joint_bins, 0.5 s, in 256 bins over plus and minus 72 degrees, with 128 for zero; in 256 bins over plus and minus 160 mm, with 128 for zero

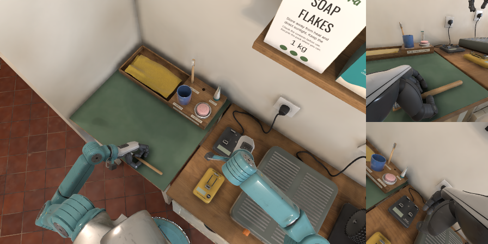R joints 106 23 -74 104 65 -100 75, 519 -60 233, 0 0 -100, 100 -1 0, 30, tips 15 24 124, 21 69 126, 4 69 125. L joints -16 27 23 134 67 -71 19, 354 247 -2, -2 -64 -77, -100 2 0, 12, tips 18 -28 107, 18 -66 108, 6 -44 75. Torso joints 278. Base. Camera 199 -21 1106, 33 19 -92, 55 -83 3

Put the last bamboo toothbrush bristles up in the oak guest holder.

128 128 128 128 128 128 128 80 128 128 128 128 128 128 128 128 128 128 128 128 128 129 129 127 22 128 127 128 128 132 128 128 128 127 128 128 128 128
